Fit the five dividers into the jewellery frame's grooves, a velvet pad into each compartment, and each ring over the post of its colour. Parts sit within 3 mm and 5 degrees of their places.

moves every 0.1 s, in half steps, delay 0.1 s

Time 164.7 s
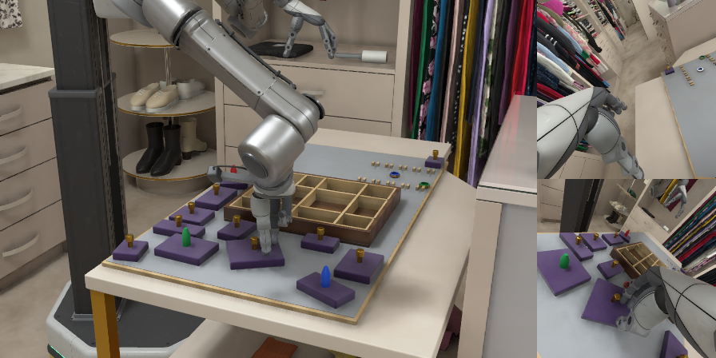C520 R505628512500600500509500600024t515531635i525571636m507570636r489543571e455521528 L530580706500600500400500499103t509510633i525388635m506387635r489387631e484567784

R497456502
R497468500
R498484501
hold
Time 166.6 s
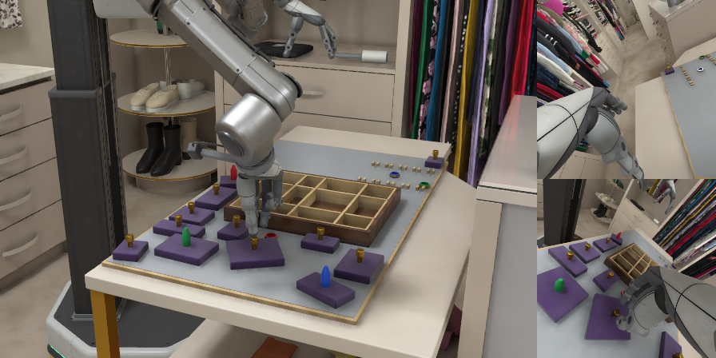C520 R500621516500600500522500597022t515531635i525570636m506569636r489543571e448508524 L530580706500600500400500499103t509510633i525388635m506387635r489387631e484567784

hold
hold
R500514503
R500530503
R498536504
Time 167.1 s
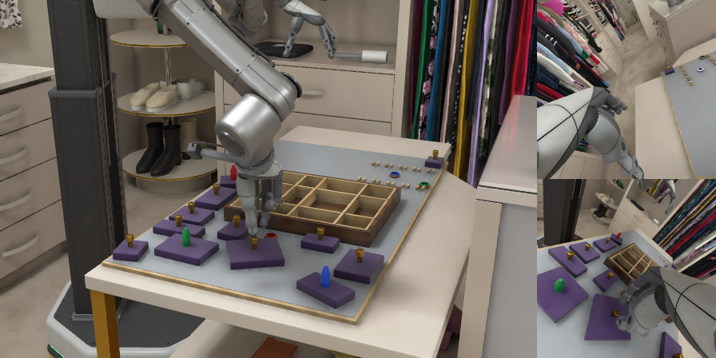C520 R500622516500600500522500597022t515531635i525570636m506569636r489543571e448509524 L530580706500600500400500499103t509510633i525388635m506387635r489387631e484567784

R498528501
R497516500
R497504502
hold
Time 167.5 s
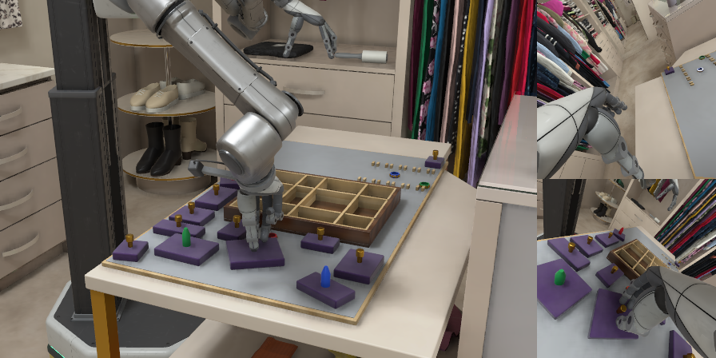C520 R500628516500600500522500597022t515531635i525570636m506569636r489543571e449515525 L530580706500600500400500499103t509510633i525388635m506387635r489387631e484567784

hold
Rt501508500i500496500
Rt501507500i500492498
Rt501508500i500492498
